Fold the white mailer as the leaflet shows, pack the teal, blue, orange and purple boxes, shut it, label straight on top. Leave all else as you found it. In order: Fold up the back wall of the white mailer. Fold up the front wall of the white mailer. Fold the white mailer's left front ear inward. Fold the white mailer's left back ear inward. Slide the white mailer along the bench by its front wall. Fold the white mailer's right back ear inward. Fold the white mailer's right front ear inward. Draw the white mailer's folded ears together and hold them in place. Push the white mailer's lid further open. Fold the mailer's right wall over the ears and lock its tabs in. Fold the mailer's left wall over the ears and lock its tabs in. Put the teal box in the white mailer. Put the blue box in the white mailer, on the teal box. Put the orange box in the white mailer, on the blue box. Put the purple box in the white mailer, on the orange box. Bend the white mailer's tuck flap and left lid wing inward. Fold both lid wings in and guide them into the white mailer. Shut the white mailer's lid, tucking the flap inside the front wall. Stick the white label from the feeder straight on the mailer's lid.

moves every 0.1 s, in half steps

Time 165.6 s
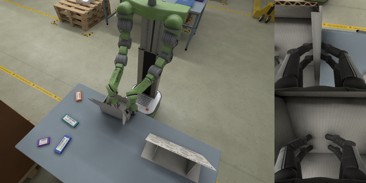C553 R450786416493599488593502464035t518470645i518521643m482530646r482470646e468722499 L493785403498600496592500461005t519505644i518485643m482485643r482505644e540723466

R503518508t501495501i500513503m500504500r500496500 L488500503
R505510509498502496500t500496502i500513504 L490496503
R507492507498504496500t500496502i500515503 L492494503
R510470505498506498500i500515503
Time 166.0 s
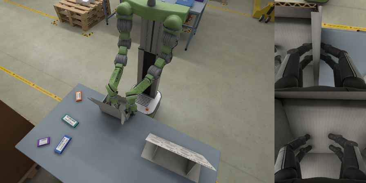C553 R451785416495599488593500463052t518465647i518533646m482534646r482467646e468722500 L491784403498600497592500460005t519504644i518484643m482483643r482504643e539723466

R510440503i500512502 L496494504
R508416503498504500500i500503500m500502501r500498501 L496496504t500492496i500510496m500513495r500487493
R497410506t500494500i500504500m500508501r500492501 L488498499500502500500
R483416515498502500500t500489499i500508499m500513500r500487500 L474498494500504500500
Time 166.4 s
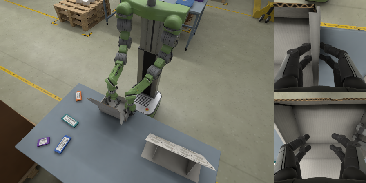C553 R451768417494599486592500460063t518462647i518540647m482538647r482462647e469718501 L489784402498600497591500460005t519504644i518483643m482483643r482503643e538723466

R458434524498502500500t500489500m500512500r500488500 L459498488500504500500
R435452534498504502500 L447500485500504500500
R418466541498506502500t500497500i500503500 L443500485498506500500
R409474548496506502500 L443498485498506502500
